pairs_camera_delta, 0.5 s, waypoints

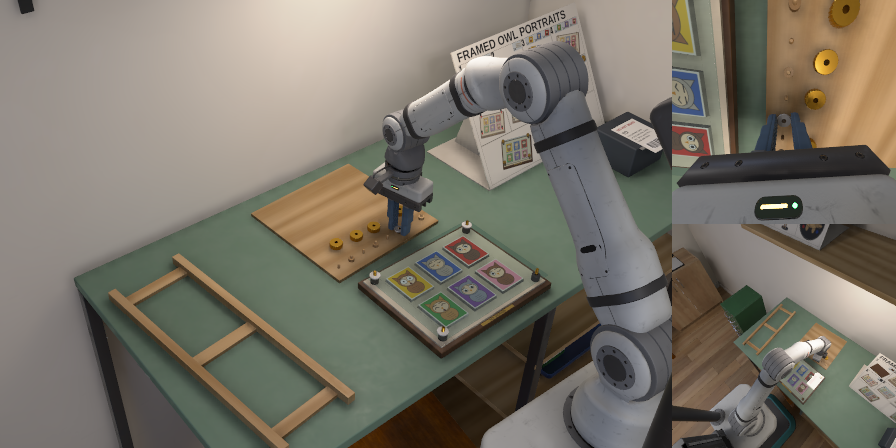R 125 3 1605, -1 78 63, -78 -39 48, 19. Base. Camera 1032, 0 -78 -63

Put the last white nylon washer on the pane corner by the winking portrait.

position x=+8 y=-25 z=-26 rotation rx=+0.0 ry=+0.2 rz=+0.1 grip=-11 | base forward=+0 left=+0 turn_left=+0.0
